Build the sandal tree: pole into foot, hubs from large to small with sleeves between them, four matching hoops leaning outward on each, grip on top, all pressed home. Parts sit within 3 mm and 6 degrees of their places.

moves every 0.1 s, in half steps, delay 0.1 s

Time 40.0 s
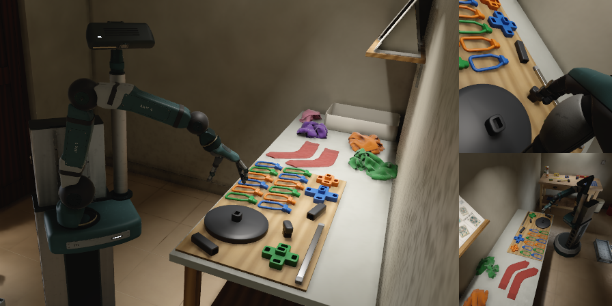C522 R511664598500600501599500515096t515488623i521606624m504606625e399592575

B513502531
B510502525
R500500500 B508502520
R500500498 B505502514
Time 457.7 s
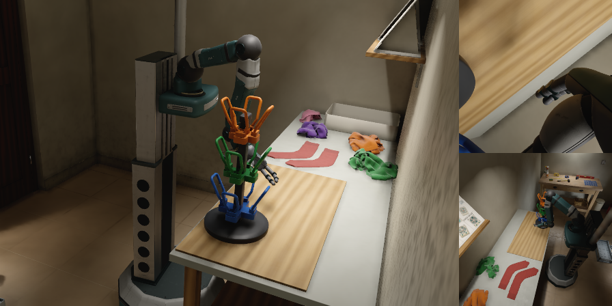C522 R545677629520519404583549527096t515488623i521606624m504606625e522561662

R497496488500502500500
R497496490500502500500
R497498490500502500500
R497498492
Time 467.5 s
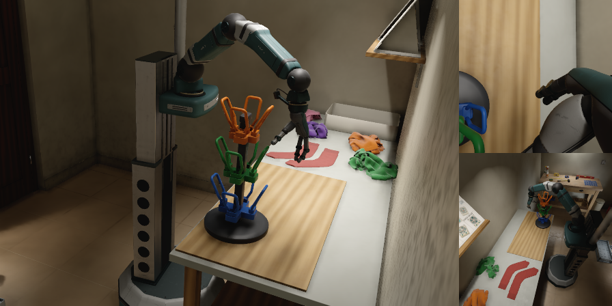C522 R559628592458581459579555526096t515488623i521606624m504606625e504537669

R508408503468484479500
R508416503470486481500
R500438504476490484500
R494460505485496490500
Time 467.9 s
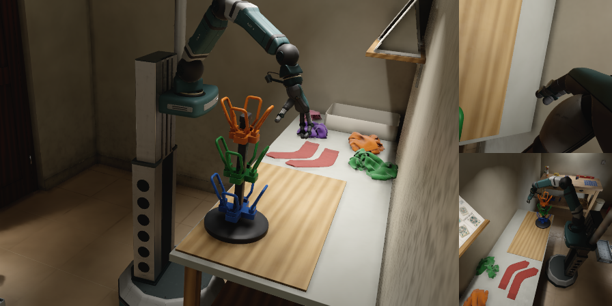C522 R561608592476574437585548523096t515488623i521606624m504606625e495525680

R490478503
R490492501498500500500
R490498503
R490496503
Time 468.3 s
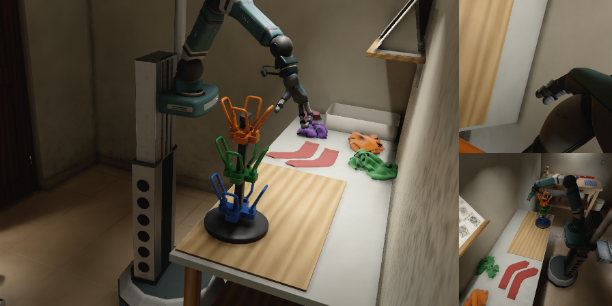C522 R559604593479571433586547522096t515488623i521606624m504606625e492522683

R488496503500502500500
R490496503
R490496503
R490498503
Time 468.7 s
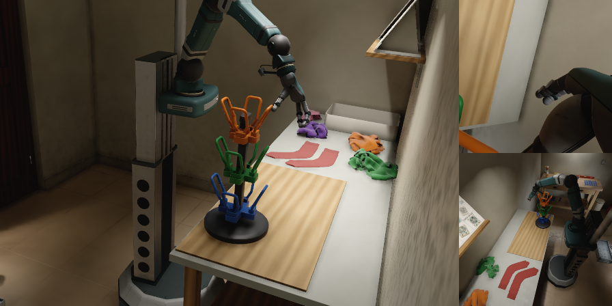C522 R557603594478571433586546521096t515488623i521606624m504606625e491521684

R490498503
R490496503500502500500
R492496503
R494498503
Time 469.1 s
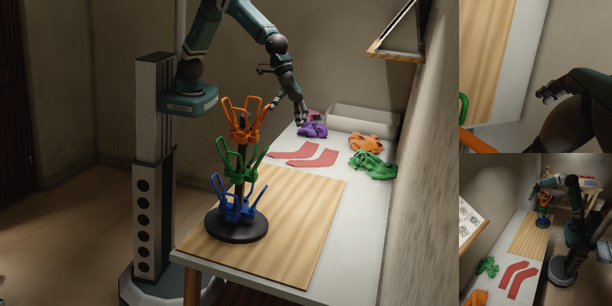C522 R555603595478571433586546521096t515488623i521606624m504606625e490520685

hold
hold
hold
R498500500
hold
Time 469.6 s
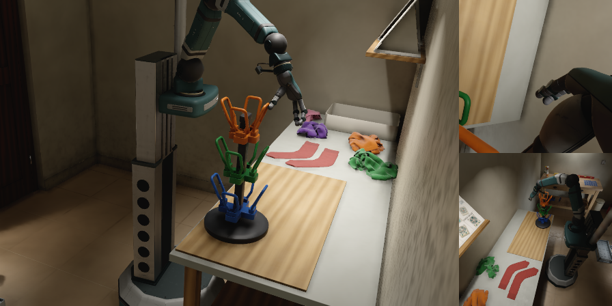C522 R554602595478571433586547520096t515488623i521606624m504606625e489520686

R498498500
hold
R502502500
R506502497
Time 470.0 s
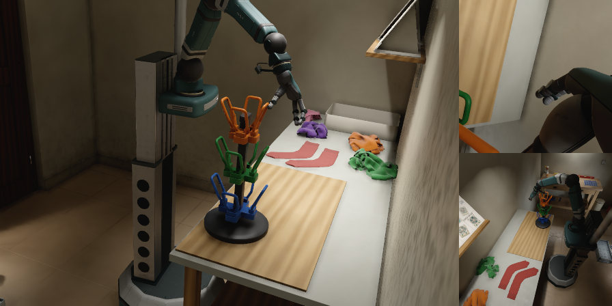C522 R554602595477571433586547520096t515488623i521606624m504606625e489520686

R508502497
R508502497
R506502497
R506502497500498500500
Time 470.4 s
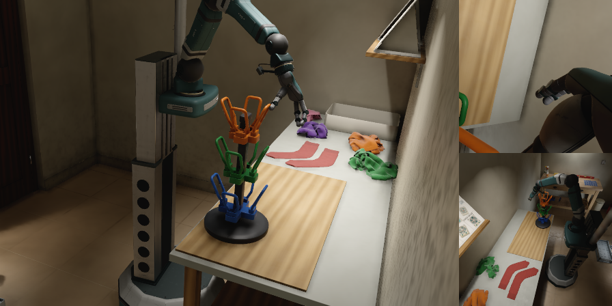C522 R555603594478571433586546521096t515488623i521606624m504606625e490521685

R508502499
R508502497500500500500
R508504483504508498500
R508504467507518493500
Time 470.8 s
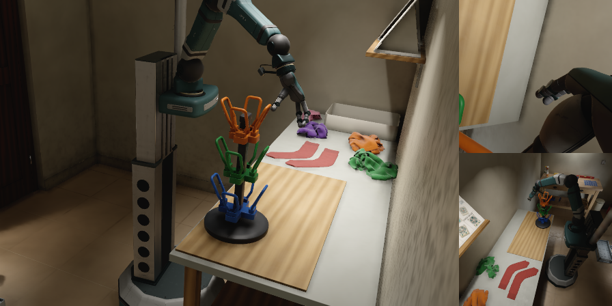C522 R557604593477572435587546520096t515488623i521606624m504606625e492522683

R500504442513534489500
R486504423517548486500
R467504419521554486500
R451504421521558486500
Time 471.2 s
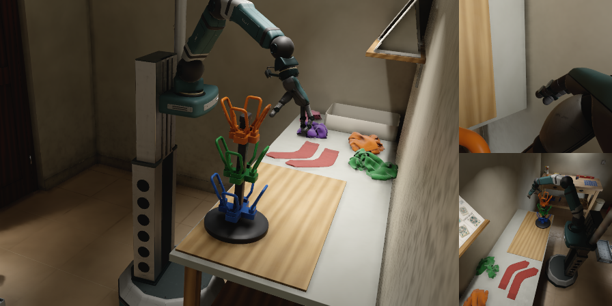C522 R554605579465582454593537495096t515488623i521606624m504606625e496530672

R440502426521560486500
R431500435521560488500
R424498446521560490500
R419498455521560490500
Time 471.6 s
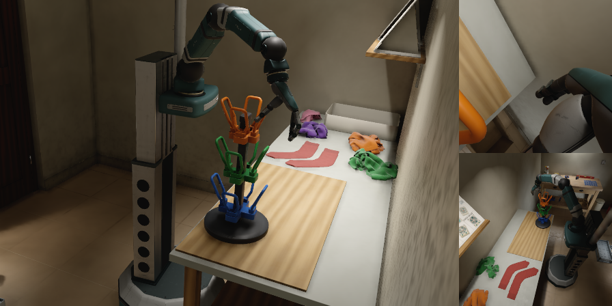C522 R539605566459590486585532458096t515488623i521606624m504606625e494538660

R418494469521558492500
R424492482521554494500
R443490496517542494500
R465490508512528497500
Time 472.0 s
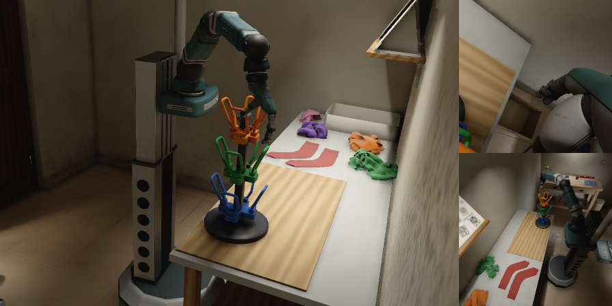C522 R524604562465592516565536433096t515488623i521606624m504606625e489542654

R485492512506514499500
R499494512
R505496511500498500500
R505496511
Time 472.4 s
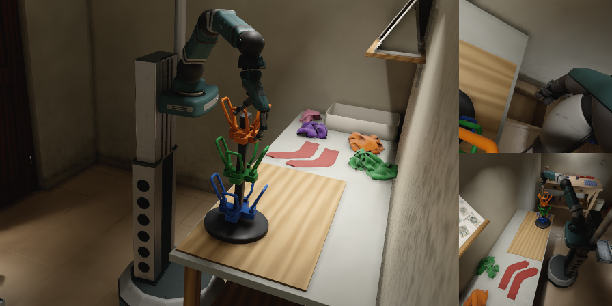C522 R523603565466592520561538430096t515488623i521606624m504606625e488540655

R505496511500498500500
R505496510500498500500
R505496510
R503496510500498500500
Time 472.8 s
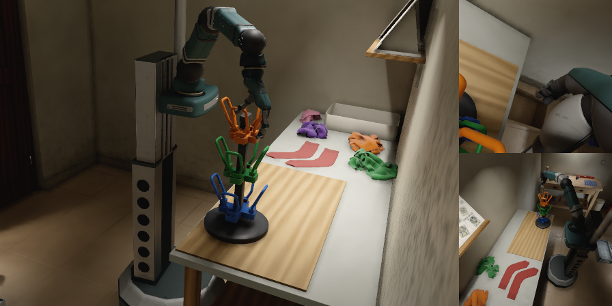C522 R524602567466592520562538431096t515488623i521606624m504606625e488538657

R503496512
R505498510
R505498508
R503498506500498500500
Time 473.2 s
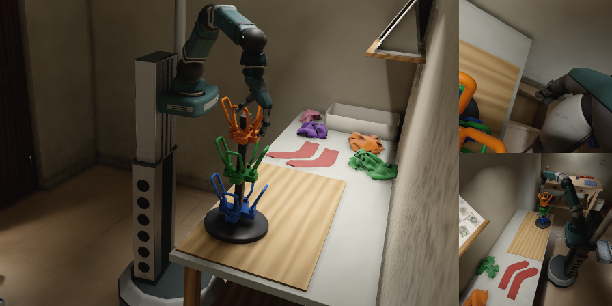C522 R525601569466592519563538432096t515488623i521606624m504606625e488537659

R500498504
hold
hold
hold
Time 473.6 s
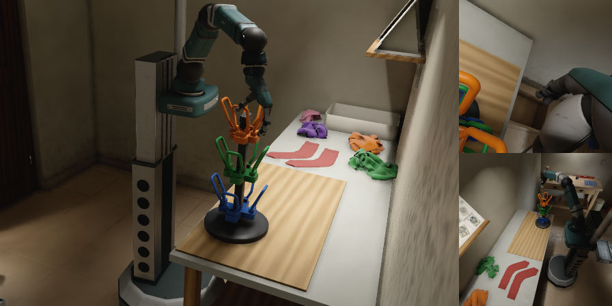C522 R525601570466592519563538432096t515488623i521606624m504606625e488536659

R502500502
R502498504
hold
hold
R498502498
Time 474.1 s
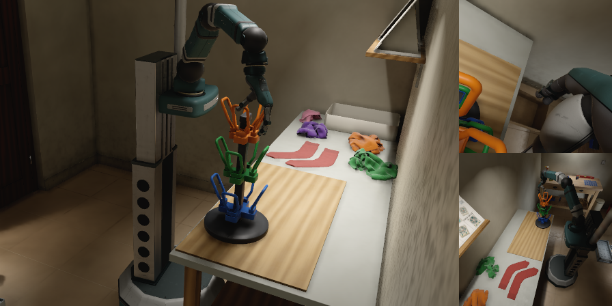C522 R525601570466592519563538432096t515488623i521606624m504606625e488536659

R497502494
R497502492500502500500
R497502492
R495502492
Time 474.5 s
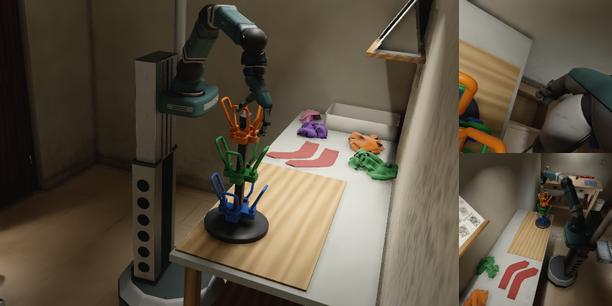C522 R524601569466592519563538432096t515488623i521606624m504606625e488537658

R495502494
R497502494
R495506492500504500500
R490518485502512498500
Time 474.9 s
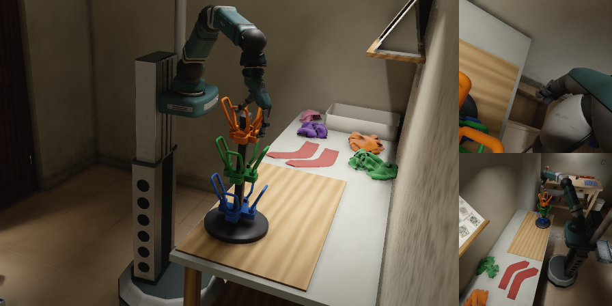C522 R524602567466592520562538431096t515488623i521606624m504606625e488538657

R483534478506524497500
R473560473509542493500
R465582470511556491500
R459596470513566491500
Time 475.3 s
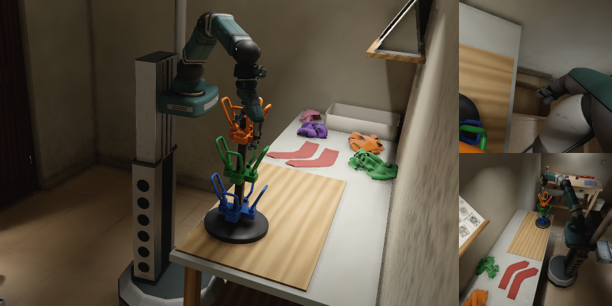C522 R519614562478591534541540418096t515488623i521606624m504606625e487545650

R457600472513568491500
R457600474511568491500
R462590482509564493500
R475566497508548495500
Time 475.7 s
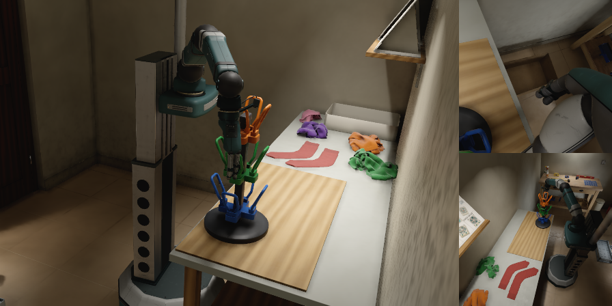C522 R511636558505588547499547412096t515488623i521606624m504606625e483555643

R487542507506532497500
R497516512
R503502512
R505496511
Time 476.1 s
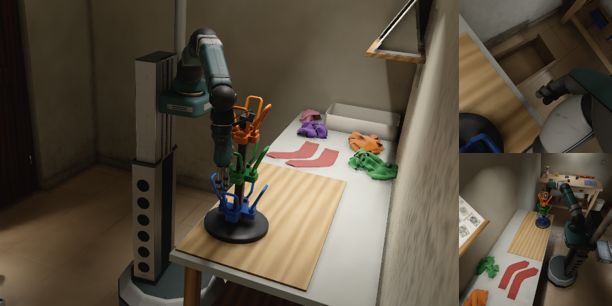C522 R510641560514587548487550414096t515488623i521606624m504606625e483555643

R505496510
R505496510
R505494510500498500500
R505494510
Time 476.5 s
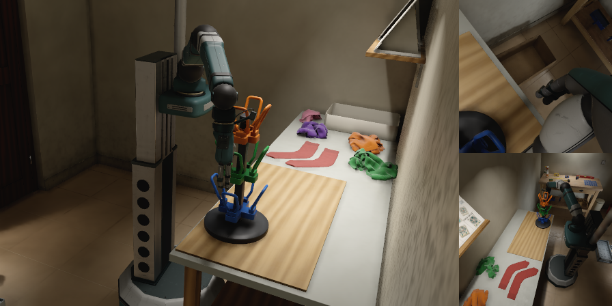C522 R511640562513587548488549414096t515488623i521606624m504606625e483553644

R505496510
R503498510
R503496510500498500500
R503496508
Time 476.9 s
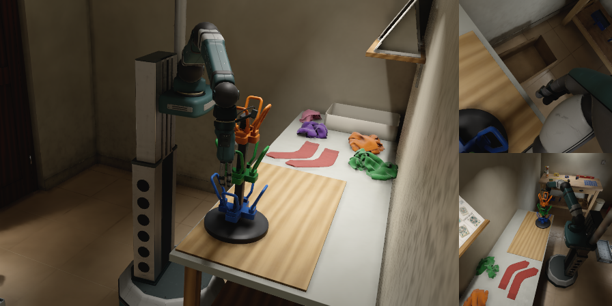C522 R512639564513587548489550414096t515488623i521606624m504606625e483551645

R503498506
R502500504
hold
hold
hold
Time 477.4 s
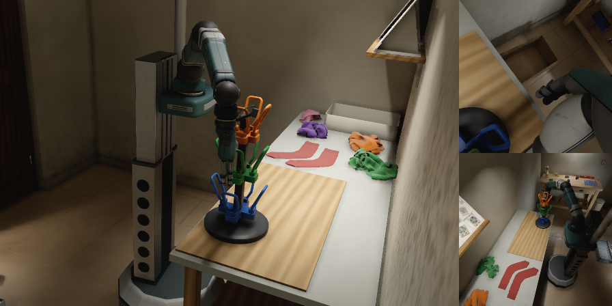C522 R512639565513587548489550414096t515488623i521606624m504606625e483550646

hold
hold
R500500502
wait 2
R500500496
R497500494
R497502492
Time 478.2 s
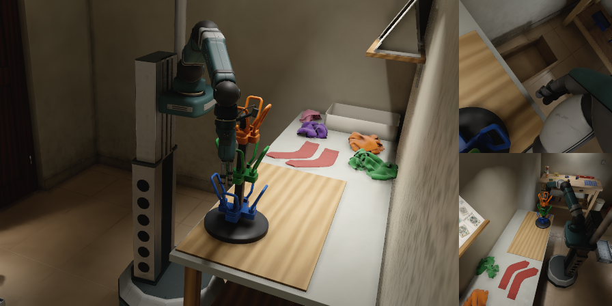C522 R512639564513587548489550414096t515488623i521606624m504606625e483551646

R497502492
R497502494500502500500
R495502494
R495502494
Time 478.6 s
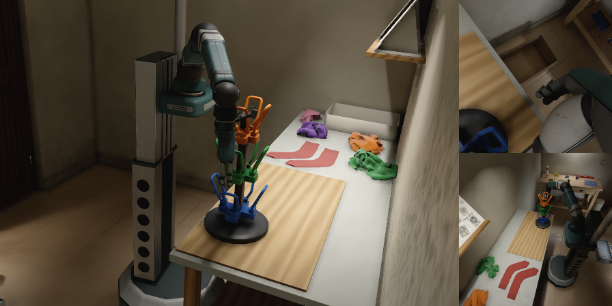C522 R512640563513587548488550414096t515488623i521606624m504606625e483552645

R495504492498502500500
R491514493498510498500
R487528493496522496500
R480546498491540491500
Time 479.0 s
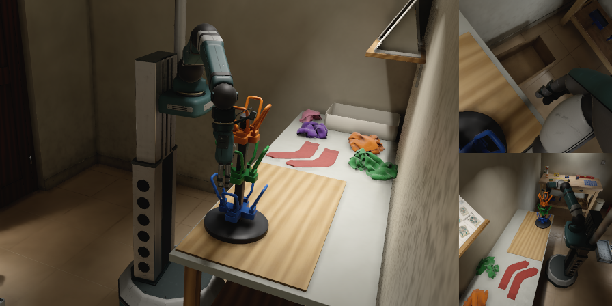C522 R510642561516587546484549414096t515488623i521606624m504606625e482553644

R472562503487554487500
R466570506486560485500
R466572504486562483500
R466576502486562481500
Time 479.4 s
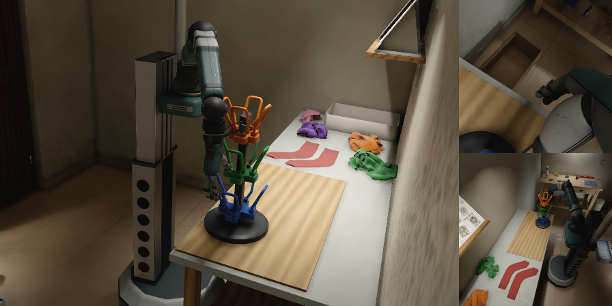C522 R505656561540588527455544423096t515488623i521606624m504606625e479550645

R468578503488562479500
R473576507489560477500
R481570510490554479500
R490552515492540483500
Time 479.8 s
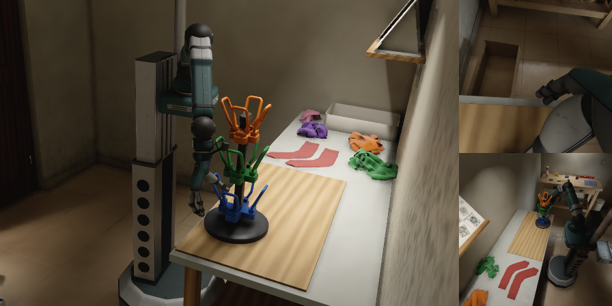C522 R500672561559580496431548445096t515488623i521606624m504606625e477554642

R498530516495526489500
R502512516497512494500
R503502514
R503496510
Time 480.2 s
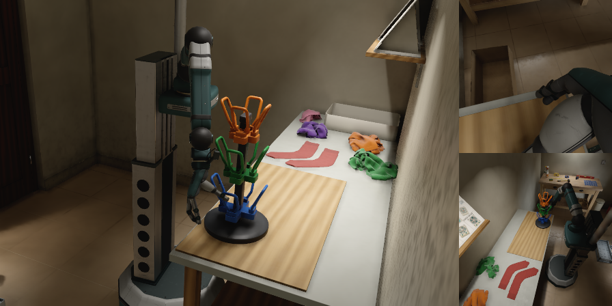C522 R500678564564575483427552455096t515488623i521606624m504606625e478555642

R505494510500498500500
R505494510
R505496510
R505498510
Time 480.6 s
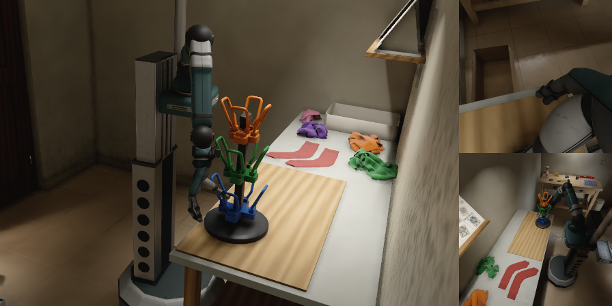C522 R501677566564575484427552454096t515488623i521606624m504606625e478553643

R505496510500498500500
R505496508
R503496508
R503498508
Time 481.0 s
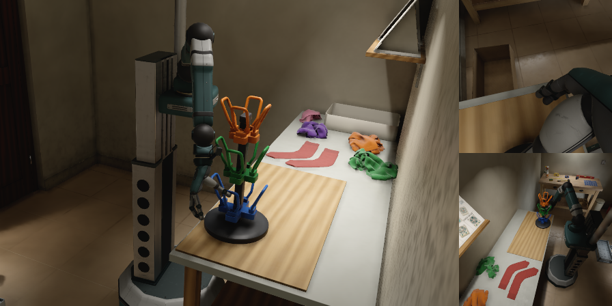C522 R502676568564575484428552454096t515488623i521606624m504606625e479552644

R503498506
hold
hold
hold
